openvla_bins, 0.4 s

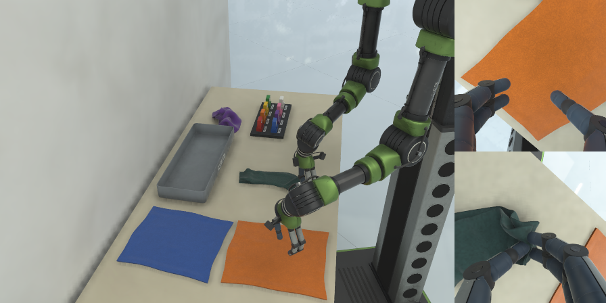R 307 141 1617, 17 95 25, 35 18 -92, 0, tips 0 -10 145, 12 5 146, -12 5 147. L 182 278 1309, 4 83 55, -51 -46 73, 52, tips 0 35 145, 12 -34 147, -12 -34 147. Base. Camera 1080, -4 -83 -55

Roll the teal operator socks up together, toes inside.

123 124 139 91 138 115 0 128 128 128 128 128 128 128 128 128 128 128 128 128 128 128 104 128 128 128 128 128 128 128 128 128 128 128 128
